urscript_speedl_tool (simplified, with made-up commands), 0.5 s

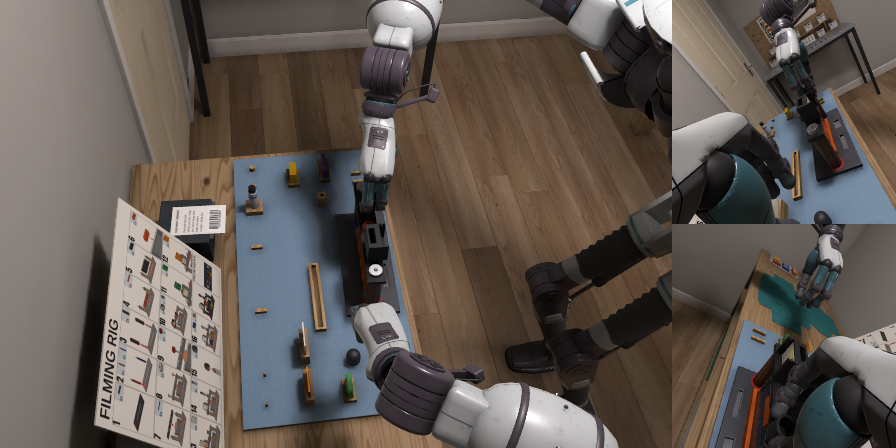R 93 1001 836, -4 100 -5, -19 -5 -98, 18, tips 22 37 153, 33 76 154, 9 76 155. L 78 978 488, -7 98 19, 33 21 -92, 32, tips 21 -31 153, 34 -84 155, 9 -84 154. Base. Camera 1167, 1 79 61, 100 -1 0

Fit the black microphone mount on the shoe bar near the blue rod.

right: speedl(in_tool([-0.023, 0.007, 0.002, -0.02, -0.02, 0.00]), a=5)
right: rq_move(248)
right: set_thumb([0.000, 0.000, 0.000])
right: set_index([0.000, 0.000, 0.000])
right: set_middle([0.000, 0.000, 0.000])
left: speedl(in_tool([0.000, 0.000, 0.000, 0.00, 0.00, 0.00]), a=5)
left: rq_move(185)
left: set_thumb([0.000, 0.000, 0.000])
left: set_index([0.000, 0.000, 0.000])
left: set_middle([0.000, 0.000, 0.000])
set_base([0.000, 0.000, 0.000])
